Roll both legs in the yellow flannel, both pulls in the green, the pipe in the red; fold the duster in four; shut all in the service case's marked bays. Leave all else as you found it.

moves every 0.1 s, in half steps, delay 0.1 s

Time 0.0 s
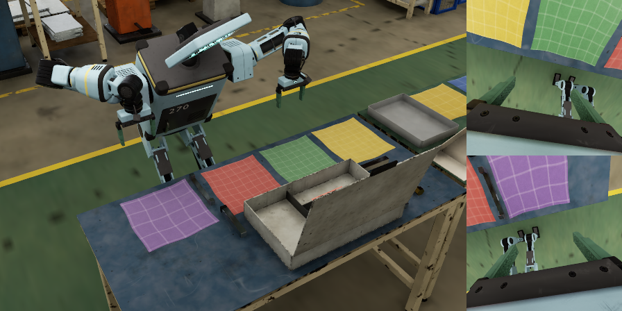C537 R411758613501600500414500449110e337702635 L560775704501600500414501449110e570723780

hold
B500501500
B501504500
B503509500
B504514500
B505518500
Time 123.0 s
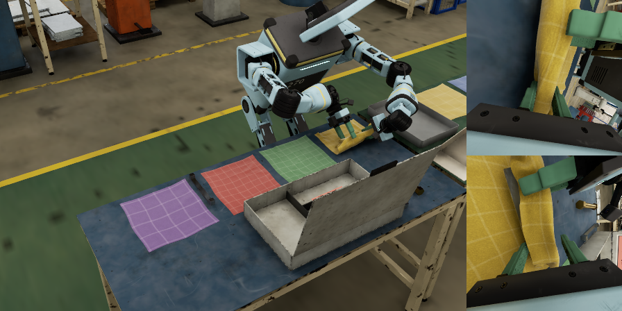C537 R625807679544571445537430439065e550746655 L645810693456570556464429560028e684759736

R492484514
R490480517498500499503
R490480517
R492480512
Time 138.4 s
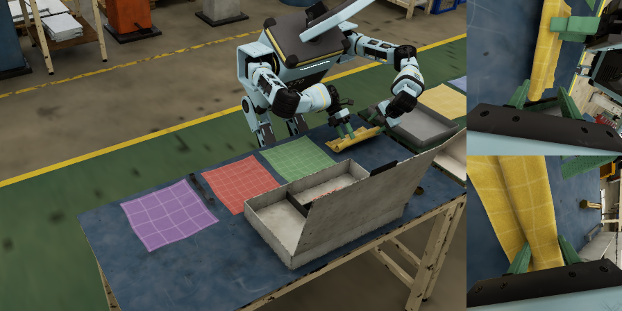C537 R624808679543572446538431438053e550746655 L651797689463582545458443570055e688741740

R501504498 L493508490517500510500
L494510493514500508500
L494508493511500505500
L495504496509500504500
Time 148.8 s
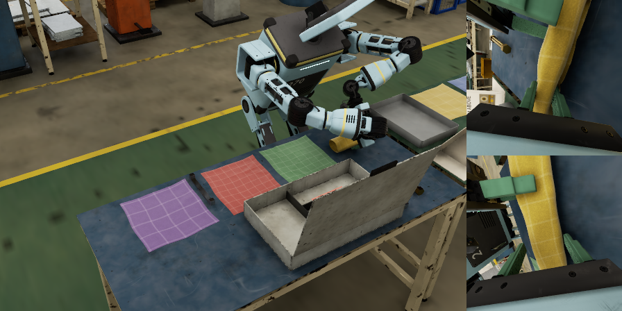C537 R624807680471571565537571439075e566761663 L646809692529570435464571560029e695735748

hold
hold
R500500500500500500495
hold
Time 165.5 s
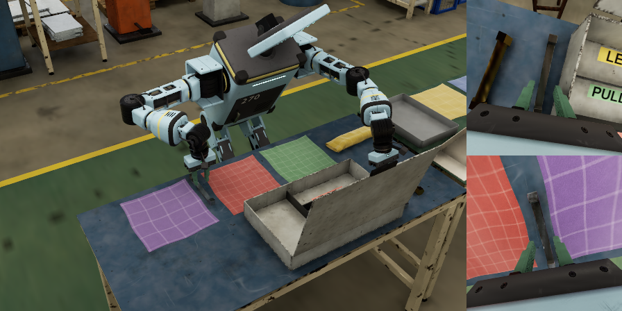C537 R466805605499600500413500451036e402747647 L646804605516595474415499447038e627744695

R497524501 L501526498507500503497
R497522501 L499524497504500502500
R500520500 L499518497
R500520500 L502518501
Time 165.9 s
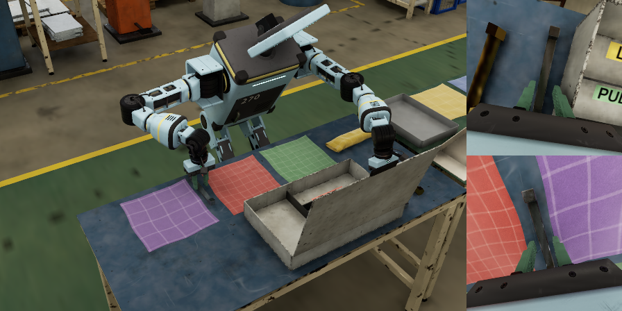C537 R466810605499600500412500452033e402747647 L646810604513597478415499447035e622749691

R500518500 L500516500
R500514500 L500514500
R500512500 L501512498
R500512500 L500512500
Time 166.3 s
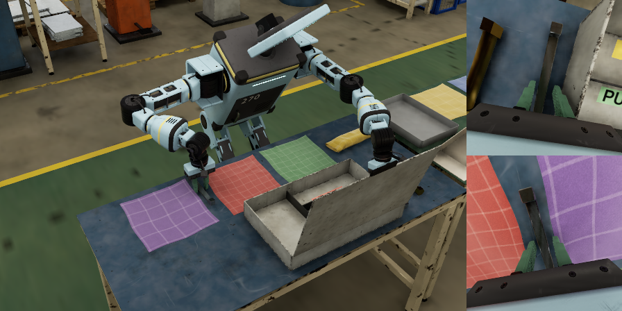C537 R466814605499600500412500452033e402748647 L646813604513597478415500447035e621751691

R500510500 L498510499
R502506501 L500506500
R502504501 L500504500
hold
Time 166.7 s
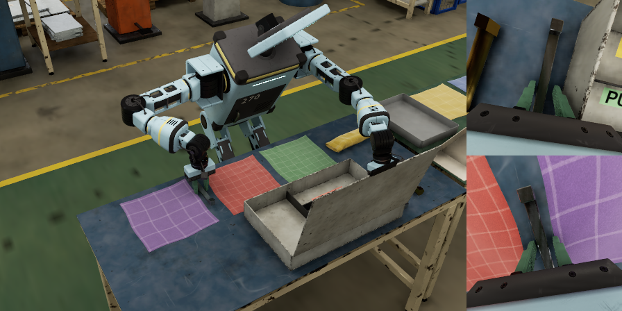C537 R466816605499600500412499452034e402748647 L646815604513597478415500447035e620752690

R500502500
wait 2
R502500501
R502496501
R502496501
hold
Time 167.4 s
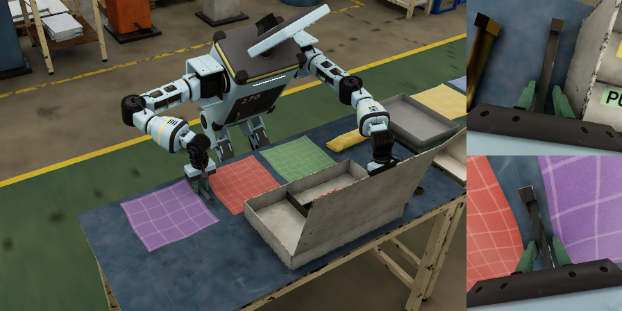C537 R466815605499600500412499452033e403748647 L646815604513597478415500447035e620752690

hold
R500500500500500500466 L500500500500500500465
hold
hold
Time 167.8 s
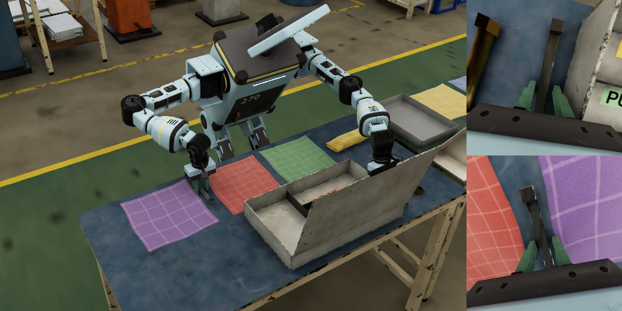C537 R466815605499600500412500452025e402748647 L646815604513597478415500447029e620752690

hold
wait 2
R500494500 L500496500
R502488501 L500490500
R502480501 L501480503
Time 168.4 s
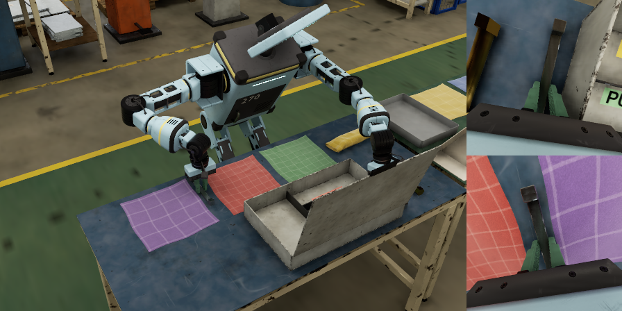C537 R466814605499600500412500452019e402748647 L646815604513597478415500447020e621752691

R500474500 L500474504
R502468501 L498468504
R503468499 L498464504
R503472499 L500464504
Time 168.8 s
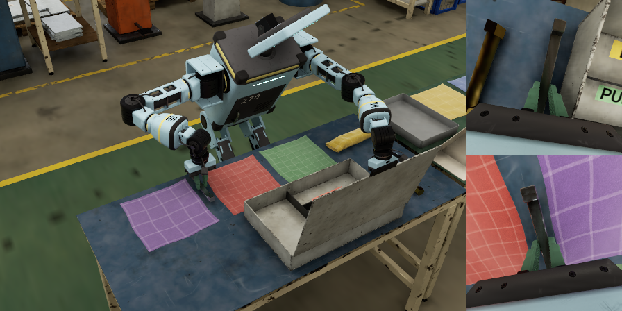C537 R467809606499600500412499452019e402747647 L646810605513597478415500447020e623749692

R504478500 L498468505
R509482504500498500500 L498468510e518472513
R515486506500496500500 L496468514
R524488511500490500500 L494466519
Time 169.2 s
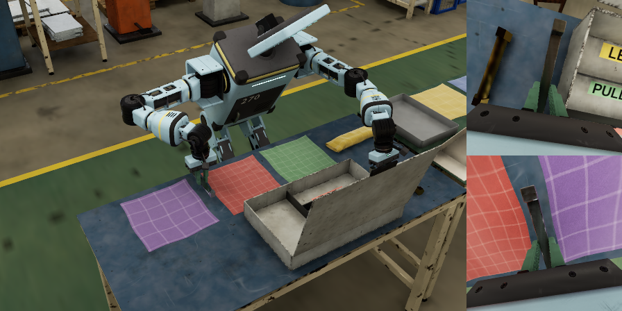C537 R468804606499600500413500451019e403747646 L645802606514597478415500447020e628743695

R532488516500486500500 L490464522
R540490522500482500500 L490466526
R548490526501478498500e521492472 L489468530
R553490528501474498500e527490468 L488476532
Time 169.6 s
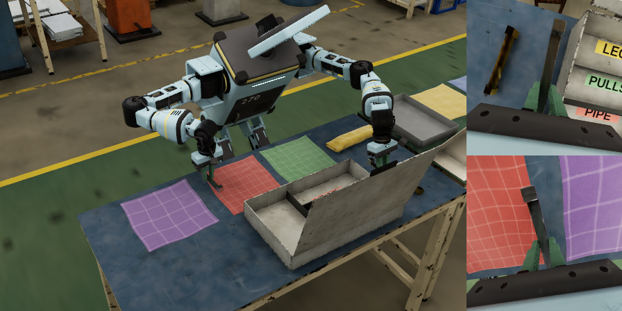C537 R476802610499600500419500441019e407747641 L643794612513597478415499447020e634737701

R559492530500472500500e532490462 L488484532
R562494532500470500500e542492460 L488494532502502501500
R566490534500470500500e547492458 L488494532500506500500
R567492536500468500500e550488457 L486494536500512500500
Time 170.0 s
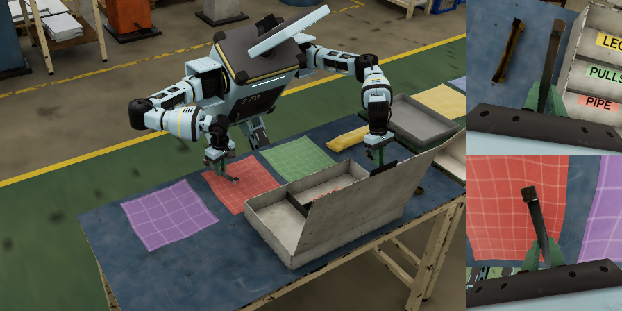C537 R489800616500600500434500425019e416745633 L640791618513597478415500448020e640734708

R567496536501468498500 L487498540502518501500
R567496536501468498500 L486496542502522501500
R565496535500470500500 L486498542500526500500e526488540
R562496534500470500500 L483498543500528500500e525490542
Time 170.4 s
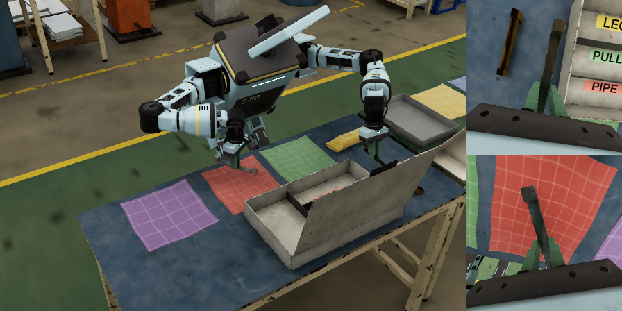C537 R502799623500600500451500413019e425743626 L637790626511597477409500458020e644733714

R558498532500472500500 L482498545500530500500
R556500531500474500500 L485498544500530500500
R559502530501472498500 L486498542502530501500
R560504533501470498500 L485500539502530501500
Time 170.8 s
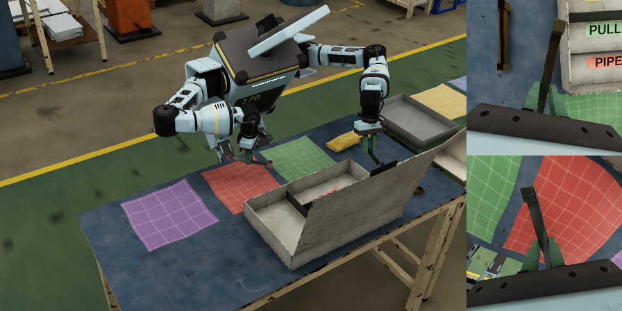C537 R515799631499600500471500404019e439742619 L634790635506596474402500480020e650732723

R562506534500470500500 L484500537500528500500
R565508535500470500500e584498483 L484500537500526500500
R568510539500468500500e584494487 L484502537502528501500e511502529
R568510539500466500500 L484504537502530501500e512500532
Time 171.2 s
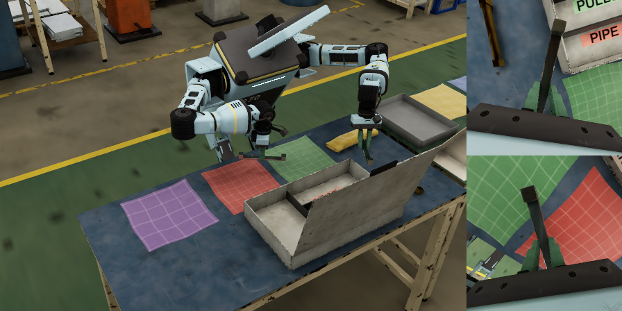C537 R531801639499600500497500400019e461742613 L630790645499597474400500504020e654734732

R569510537501466498500 L483504538499530502500e511498533
R566514538501468498500 L482510540499532502500e512510532
R564512537501468498500 L483506538500532500500e511512529
R562512534500470500500 L481508538500532500500e508508526
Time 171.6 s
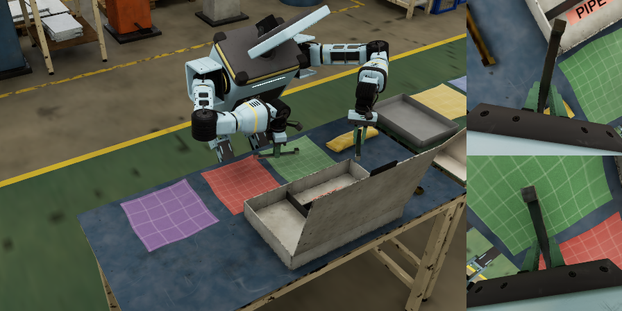C537 R546803648500600500522500403019e479743614 L626791653493596475404500528020e657735739

R558512532500472500500 L482510536500530500500
R552510530500474500500 L485508535502528501500
R545508527499478497500 L486506531502526501500
R539508521499482497500 L487508525500522500500
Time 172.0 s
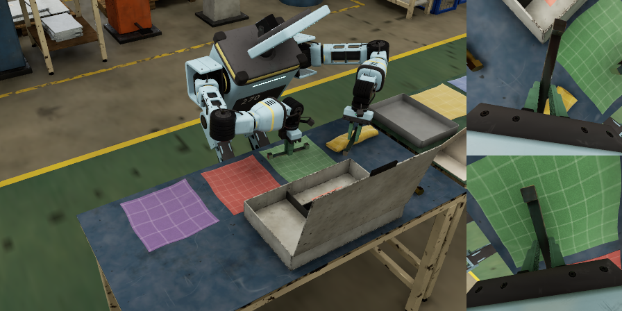C537 R558806655499600500542501409019e493745616 L622793661487597478413500548020e658736744

R531506518500484500500 L489508519500518500500
R521504512500490500500 L494504515500514500500
R514504508500494500500 L496502509500508500500
hold
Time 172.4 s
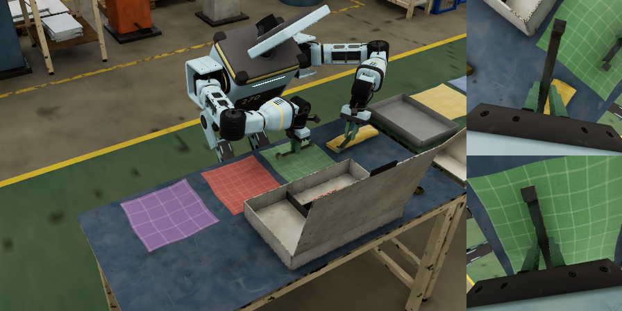C537 R564807658500600500551500414019e499746618 L620795665485597479419500559020e659738746

L499500502
hold
hold
R501504498
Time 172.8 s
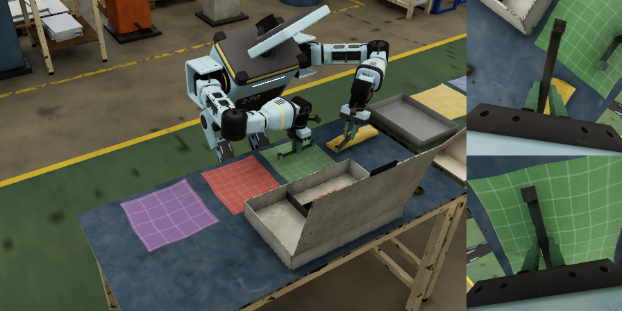C537 R565807658500600500552500414019e499746618 L620795665485597479420500560020e659738746

R503510497
R503516497
R504520495
R504520495
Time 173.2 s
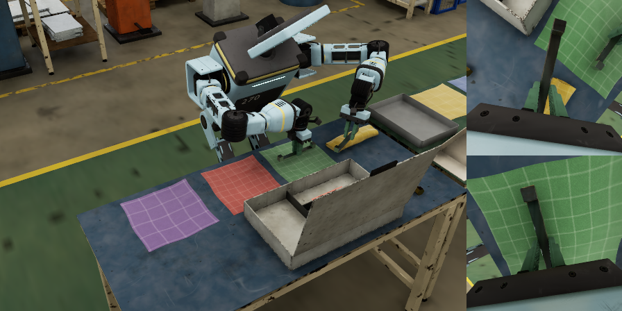C537 R565811658500600500552500414019e499748618 L620795665485597479420500559020e659738747

R503518497
R503514499
R500510500
R500506500
